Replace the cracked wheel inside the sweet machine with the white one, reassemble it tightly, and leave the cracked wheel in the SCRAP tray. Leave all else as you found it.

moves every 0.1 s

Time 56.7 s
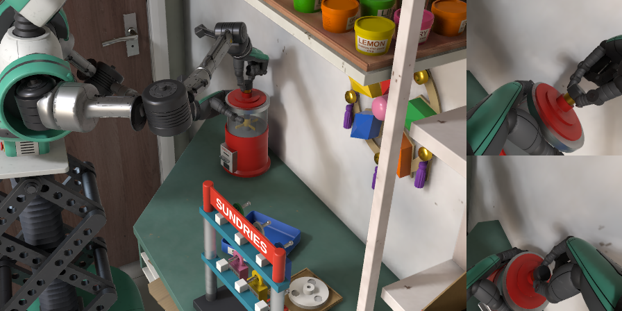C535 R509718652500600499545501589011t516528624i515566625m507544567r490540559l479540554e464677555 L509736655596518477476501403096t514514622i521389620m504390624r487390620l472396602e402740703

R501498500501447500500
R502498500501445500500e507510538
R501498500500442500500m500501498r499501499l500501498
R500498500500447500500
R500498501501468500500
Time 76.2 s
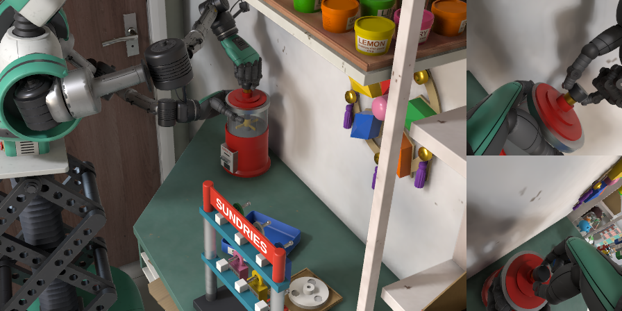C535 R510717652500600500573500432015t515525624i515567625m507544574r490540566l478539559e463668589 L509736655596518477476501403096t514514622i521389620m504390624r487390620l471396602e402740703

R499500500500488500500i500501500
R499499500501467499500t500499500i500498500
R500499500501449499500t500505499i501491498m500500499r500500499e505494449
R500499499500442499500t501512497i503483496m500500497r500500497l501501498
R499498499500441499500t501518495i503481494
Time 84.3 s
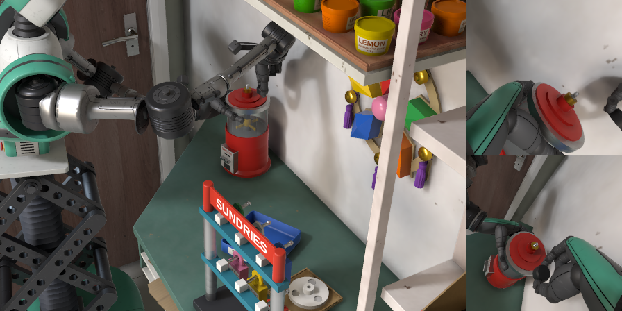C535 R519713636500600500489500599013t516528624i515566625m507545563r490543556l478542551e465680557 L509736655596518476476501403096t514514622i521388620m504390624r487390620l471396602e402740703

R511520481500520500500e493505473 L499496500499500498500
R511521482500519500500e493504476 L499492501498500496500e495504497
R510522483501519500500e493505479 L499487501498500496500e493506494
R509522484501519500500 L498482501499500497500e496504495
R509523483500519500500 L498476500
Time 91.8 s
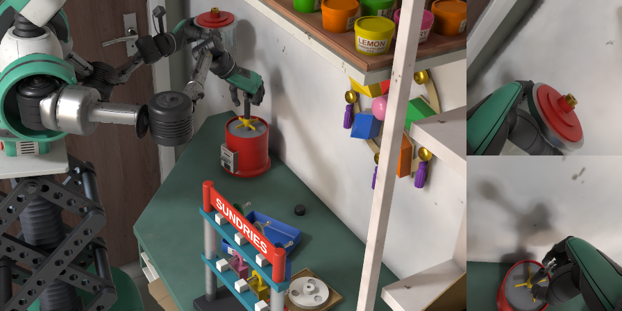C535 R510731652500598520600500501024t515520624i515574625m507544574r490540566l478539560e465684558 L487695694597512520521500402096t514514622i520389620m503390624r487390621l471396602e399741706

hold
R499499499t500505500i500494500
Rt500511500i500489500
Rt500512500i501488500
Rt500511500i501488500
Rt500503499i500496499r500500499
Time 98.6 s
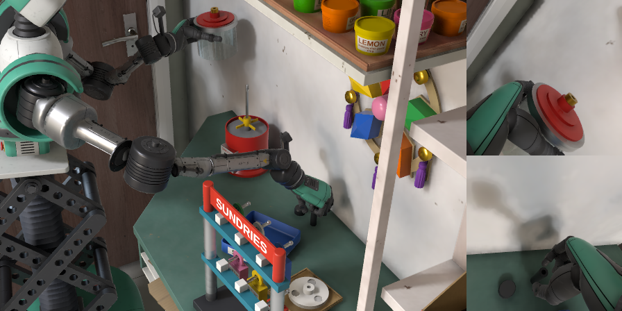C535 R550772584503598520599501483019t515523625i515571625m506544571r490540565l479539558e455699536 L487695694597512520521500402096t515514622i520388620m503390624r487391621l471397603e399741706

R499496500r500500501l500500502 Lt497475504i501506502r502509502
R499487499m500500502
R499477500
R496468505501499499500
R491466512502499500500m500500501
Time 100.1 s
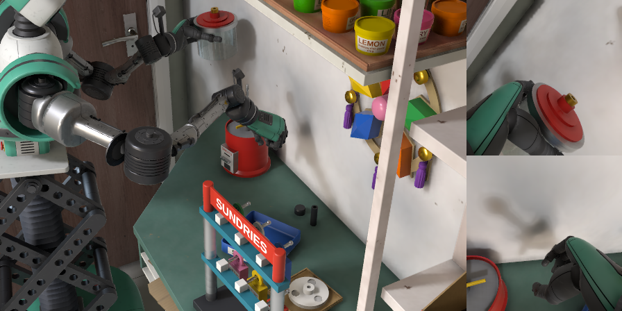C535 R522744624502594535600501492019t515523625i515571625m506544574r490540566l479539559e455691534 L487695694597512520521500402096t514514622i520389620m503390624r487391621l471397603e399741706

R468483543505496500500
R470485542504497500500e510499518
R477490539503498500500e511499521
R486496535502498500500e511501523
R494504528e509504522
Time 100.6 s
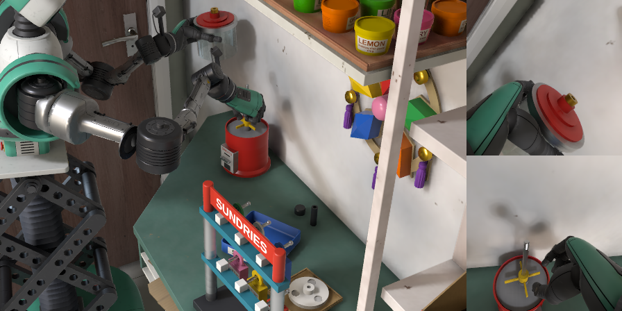C535 R510738645501591541600500496019t515523625i515571625m506544574r490540566l479539559e460692544 L487695694597512521521500402096t514514622i520389620m503390624r487391621l471397603e399741706

R498510522
R500514512
R499515505
R500510500
R499504500
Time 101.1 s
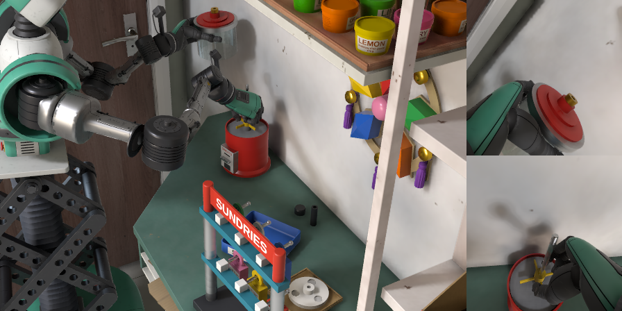C535 R509744651501591541600501497019t515523625i515571625m506544574r490540566l479539559e462695550 L487695694597512520521500402096t514514622i520389620m503390624r487391621l471397603e399741706

hold
hold
hold
Rt500504500i500498501
R500499500t500510500i500493501
Rt500513500i501488500
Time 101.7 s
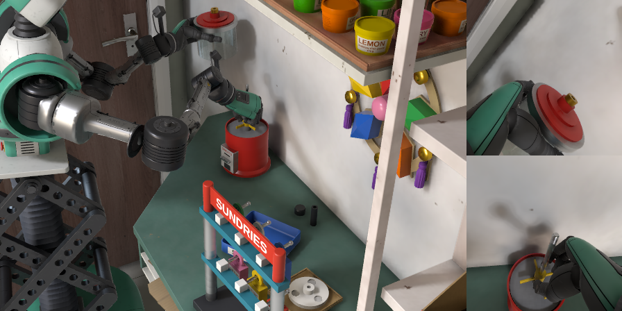C535 R510744651501591541600500497010t515530625i515566626m506544574r490540566l479539559e462695550 L487695694597512520521500402096t514514622i520389620m503390624r487391621l471397603e399741706

Rt500503499i500495499
R499499500t501506498i501493498m500500499r500500499l500501499
Rt501512496i502489496m500500497r500500497l501500497
Rt501515496i502487496l501501497
Rt501514496m500500497r500500497
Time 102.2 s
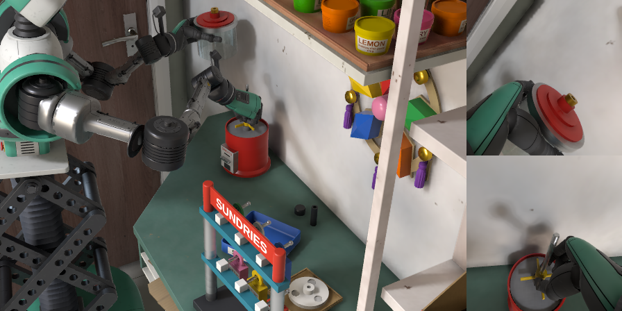C535 R509744652501591541600500497005t515532624i515562625m506544571r490540563l479540556e462695550 L487695694597512520521500402096t514514622i520389620m503390624r487391621l471397603e399741706

Ri502487496m500500497r500500497l501501498
Rm500500497r500500497l500500498
Rm500500497r500500497l500500498
hold
R500498500m500500497r500501497l500501498
R500493500
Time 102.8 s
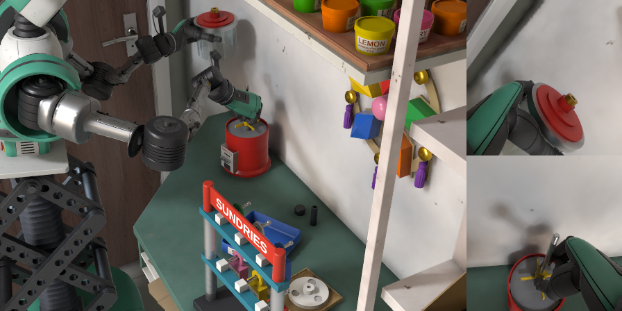C535 R509744652501591541600501497005t515532624i516561625m507544566r490541558l478541553e462695550 L487695694597512520521500402096t514514622i520389620m503390624r487391621l471397603e399741706

R499485500m500500497r500501498l500501498
R499474499
R499465499t501514495m500501498r500501499l500501499e502483500 Lt496475504i501506502l501503502
R499455499
R499449500
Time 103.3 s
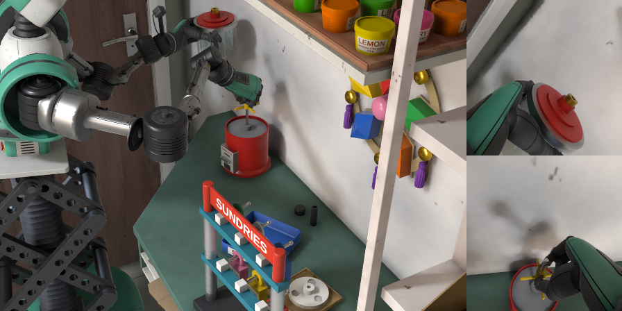C535 R510727652501591541600500497006t515532624i516562625m507545563r490542557l478542551e463689549 L487695694597512520521500402096t513514622i521389620m504390624r487391621l471396603e399741706

R499446500t501514496r499501499
R500447499e501478502
R501454496e500480501
R503465491e498486495
R508485480e495495486
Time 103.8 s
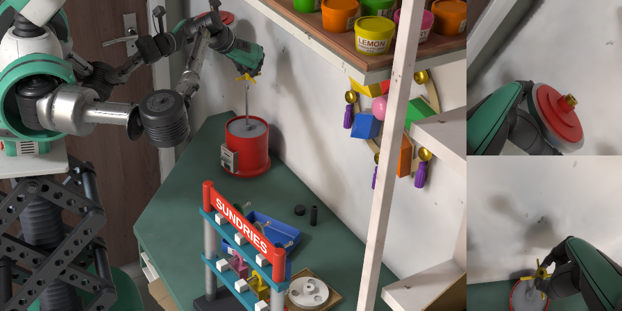C535 R511705649501591541600500497006t515532624i516562625m507545563r489543556l478542551e463679550 L487695694597512520521500402096t513514622i521389620m504390624r487391621l471396603e399741706

R514501467500501500500
R519513457
R520519452
R521523450
R520527452500501499500
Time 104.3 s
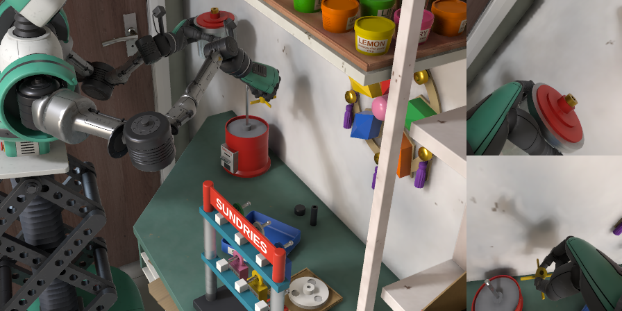C535 R520714627501591541600501496006t515532624i516562625m507545563r489543556l478542551e456683535 L487695694597512520521500402096t513514622i521389620m504390624r487391621l471396603e399741706

R518533457e482509474 Lt498475504r501508502
R516540463e484509479
R512547471500501500500e487511484
R509553479e491514490
R505555488e496515497
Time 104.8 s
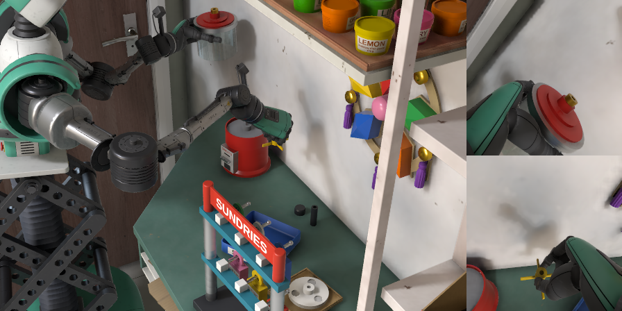C535 R526737611502591541600500495006t515532624i516562625m507545563r489543556l478542551e449689525 L487695694597513520521500402096t513514622i521389620m504390624r487391621l471396603e399742706

R503556494500501500500
R501558498
R500557500 Lt499475504i500505502l500504502
R499556501
R500553501e503518510
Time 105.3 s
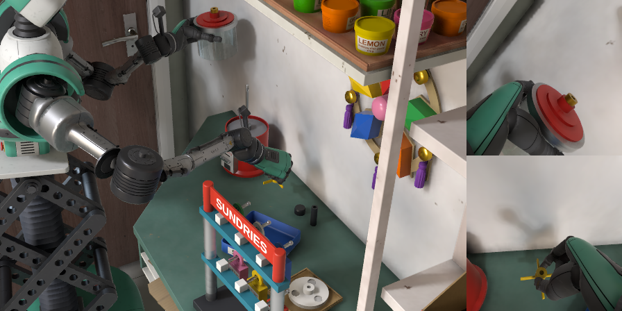C535 R527766611502591541600501494006t515532624i516562625m507545563r489543556l478542551e449699528 L487695694597512520521500402096t515514622i520389620m504390624r487391621l471397603e399741706

R500543500e503515510
R500532500500501500500e501512508
R499519500e500508505
R499512500
hold
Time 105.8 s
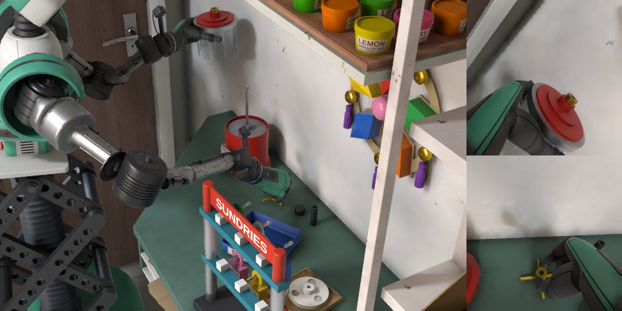C535 R527779611502591541600501494006t515532624i516562625m507545563r489543556l478542551e450704531 L487695694597512520521500402096t515514622i520389620m504390624r487391621l471397603e399741706

hold
R499501499
Lt496475504i501506502l501503502
Rt500510497i501490497
Rt500503499i500497499
Rt500499500i500501500
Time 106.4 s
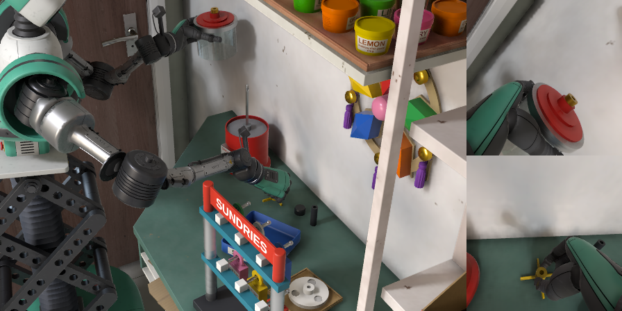C535 R527779611502591541600500494006t515532624i515562625m507545563r489543556l478542551e450705531 L487695694597512520521500402096t514514622i521389620m504390624r487390621l471396603e399741706

Rt500499500i500501500
Rt500498500i500501500
R500499500t500498500i500502500
Rt500494500i500506500m500500502r500499501l500499501
Rt500491500i500508500m500501504r500499504l500500503
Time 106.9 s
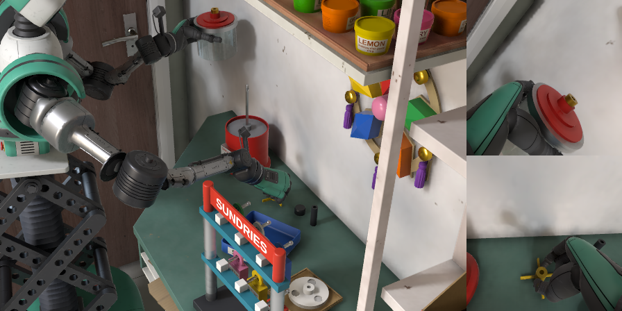C535 R527779611502591541600501493011t515529624i515565625m507545563r489543556l478542551e450705532 L487695694597512520521500402096t513514622i521389620m504390624r487390621l471396603e399741706

Rm500498507l500499504
Rm500498507r500499507l501498506
Rm499499506
Rr500499504l501500502
Rm500500502l501500501 Lt499475504m501516502l501505503
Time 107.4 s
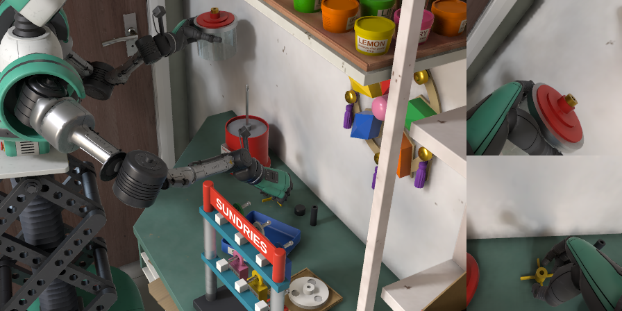C535 R527779611502591541600501493022t515521624i515572625m506544573r490540565l478540558e450705532 L487695694597512520521500402096t513514622i521389620m504390624r487390621l471396603e399741706

Rr500500501l500500501
R499497500m500500501
R499489500
R499478500 Lt499475504i500506502l501504502
R496467505500499499500
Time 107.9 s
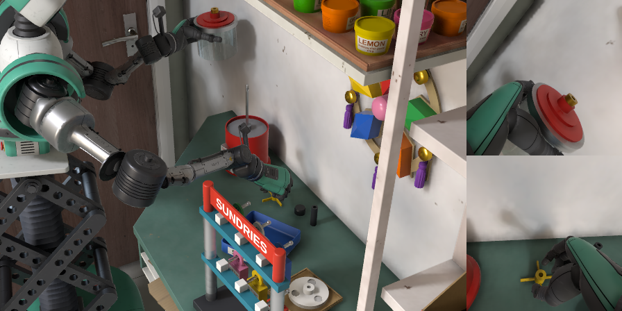C535 R527775611502591541600501493022t515521624i515573625m506544574r490540566l478540559e449703530 L487695694597512520521500402096t514514622i520389620m503390625r487391621l471396603e399741706

R492459513l501499501
R487457521500498500500
R483459528500497500500e506487503
R481464533500497500500e509489508
R479467536500497500500e510492511
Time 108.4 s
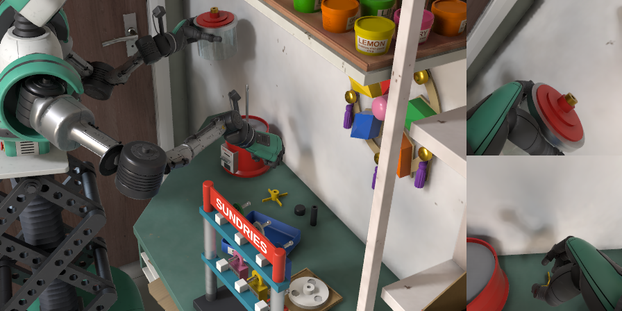C535 R522757620502591541600500496022t515521624i515573625m506544574r490540566l479539560e451697531 L487695694597512520521500402096t515514622i520389620m503390625r487391621l471397603e399741706

R478471538500497500500e512495516
R477473540500497500500 Lt496475504m502516502l501503502
R479478539500497500500
R482483537
R488492533
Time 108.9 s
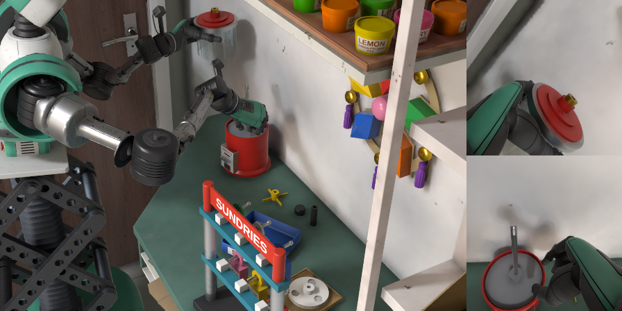C535 R512744640500591541600500501022t515521624i515573625m506544574r490540566l479539560e458696540 L487695694597512521521500402096t514514622i520389620m503390625r487390621l471396603e399741706

R493500528
R497509521
R499514514e504504513 Ll501505503
R500516507
R500514502
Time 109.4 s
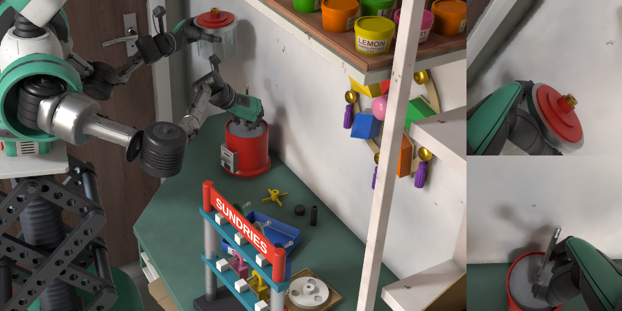C535 R509747652500591541600500501022t515521624i515573625m506544574r490540566l479539560e461698549 L487695694597512520521500402096t513514622i520389620m503390625r487390621l471396603e399741706

R499510499 Lt499475504l501504502
R499504499
hold
hold
Rt500505500i500495500
Rt500511500i500489500
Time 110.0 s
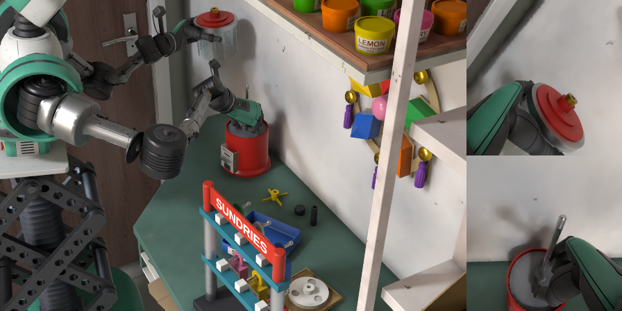C535 R509750651500591541600499501022t515521624i515572625m506544574r490540566l479539560e461700549 L487695694597512520521500402096t515514622i520389620m503390625r487391621l471397603e399741706

Rt500511500i500488500
Rt500511500i501489500
Rt500501499i500497499
Rt500506498i501492497m500500498r500500499l500501498
Rt501512496i502487495m500500497r500500497l501500497
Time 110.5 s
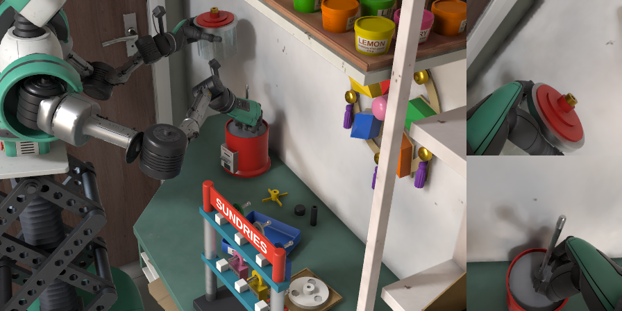C535 R509750651500591541600499501010t515528625i515563626m506544574r490540565l479539559e461700549 L487695694597512520521500402096t515514622i520389620m503390625r487391621l471397603e399741706

Rt501514495i502487495m500500497l501500497
Rt501516495i502486495m500500497r500500497l501500497
Ri502486496m500500497r500500497
Rt501515496m500500497l500500498 Lt496475504l501503502
Rm500500497r500501497l500500498
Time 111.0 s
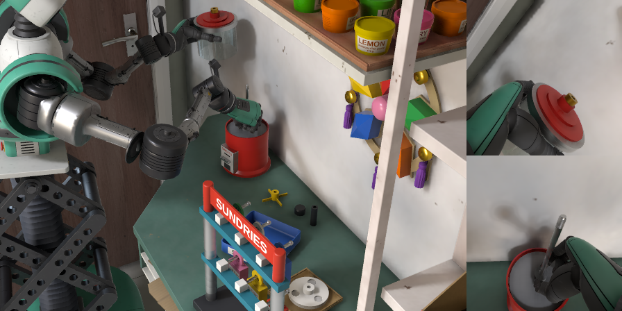C535 R509750651500591541600499501008t515530624i515562625m506544569r490540561l479539555e461700549 L487695694597512520521500402096t514514622i520389620m503390625r487391621l471397603e399741706

hold
Rm500500497r500501497l500501498
hold
Rm500500497r500501498l500501498 Lt498475504r501508502l500505503
hold
hold
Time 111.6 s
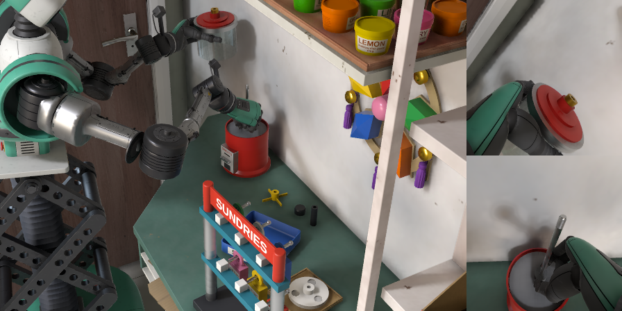C535 R509750651500591541600499501008t515530624i515562626m506544564r490542557l478541551e461700549 L487695694597512520521500402096t513514622i520389620m503390625r487390621l471396603e399741706

R500498500m500501499r500501499l500501499 Lt499475504l501504502
R499492500
R499484500
R499473500
R499464500
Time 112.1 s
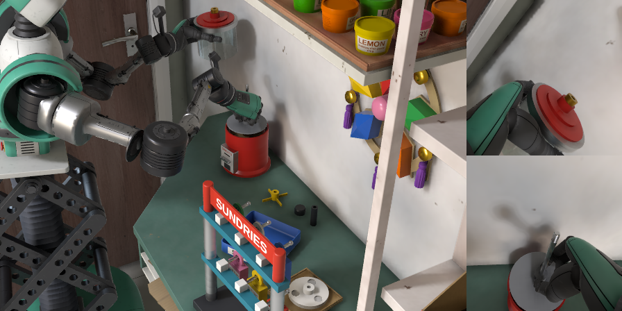C535 R509743652500591541600499501009t515530624i515563626m506545563r490543556l478542550e461698549 L487695694597512520521500402096t514514622i520389620m503390625r487391621l471397603e399741706

R499454500e503480499
R499449500e503477499
R500445500500499500500e503476501
R499446500e503478503
R499448498e502479503
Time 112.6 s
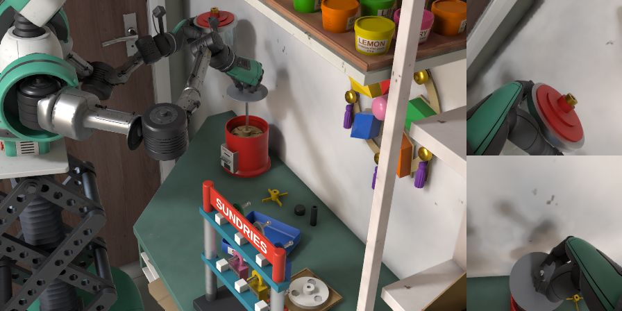C535 R510717652500591541600499502009t515530624i515563626m506545563r490543556l478542550e462687549 L487695694597512520521500402096t514514622i520389620m503390625r487391621l471397603e399741706

R497453494e500481499
R493465483500501500500
R488481470500502500500
R484500458500503500500
R483514452500503500500
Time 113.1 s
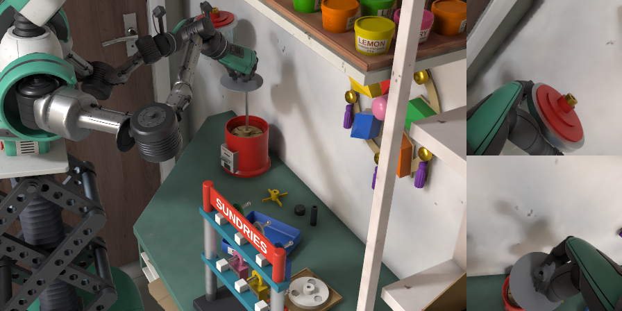C535 R506705641501591541600499499009t515530624i515563626m506545563r490543556l478542550e459682540 L487695694597512520521500402096t514514622i520389620m503390625r487391621l471397603e399741706

R483530454500503501500
R485540460500503501500
R488548468500503500500
R490551475499503500500e479510476
R492553479499503500500
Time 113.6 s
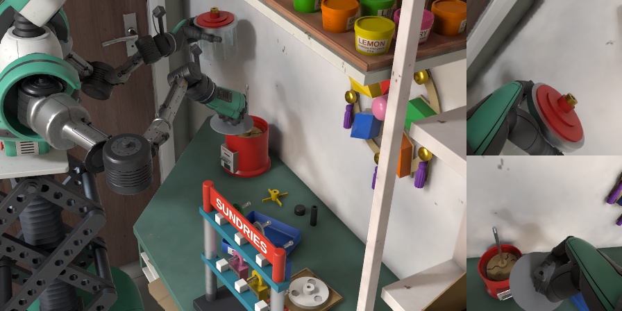C535 R498728621503591541600499493009t515530624i515563626m506545563r490543556l478542550e446689522 L487695694597512520521500402096t514514622i520389620m503390625r487391621l471397603e399741706

R492554481500503501500
R492555481500503501500
R493555481500504500500
R493555481500504500500 Lt496475504r501507502l501503501
R493555482500503500500
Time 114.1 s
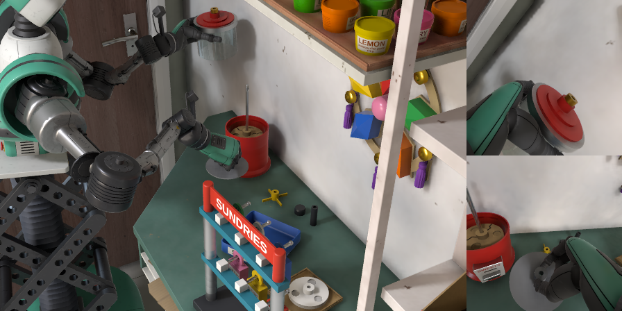C535 R494757612505591541599500487009t515530624i515563626m506545563r490543556l478542550e439695517 L487695694597512520521500402096t514514622i520389620m503390625r487391621l471396603e399741706

R493554483500503500500e493510496
R494551485e496510499
R496542491
R498532496500501500500
R499520499
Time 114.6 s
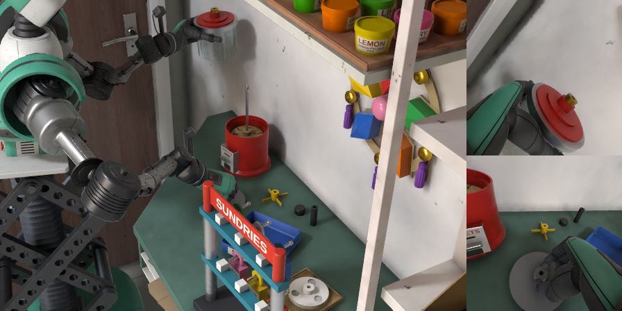C535 R492778607506591541599500485009t515530624i515563626m506545563r490543556l478542550e437701517 L487695694597512520521500402096t514514622i520389620m503390625r487391621l471397603e399741706

R499512500
R500505500
hold
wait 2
R500500500
hold
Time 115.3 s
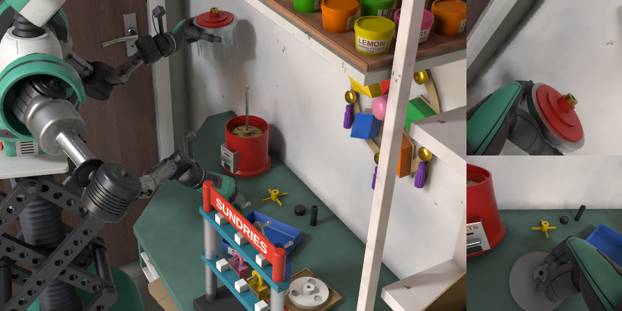C535 R492780607506591541599500485009t516530624i515563626m506545563r490543556l478542550e437702518 L487695694597512520521500402096t514514622i520389620m503390625r487391621l471397603e399741706

hold
hold
hold
R500499500
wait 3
R499500500t500511497i502488496 Li501507503
R499501499t500504499i501495499
